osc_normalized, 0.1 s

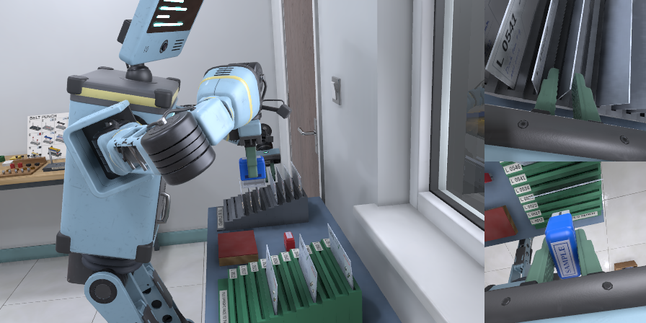R 321 -269 370, 1 2 -100, -1 -100 -2, 26. L 432 435 110, 3 -71 -71, -100 0 -4, 18. Base. Camera 260 -1280 681, 4 96 -27, 99 -6 -8

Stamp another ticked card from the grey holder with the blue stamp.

[0.000, 0.000, 0.000, 0.000, 0.000, 0.000, 1.00, 0.000, 0.000, 0.000, 0.000, 0.000, 0.000, 0.99, 0.000, 0.000, 0.000]
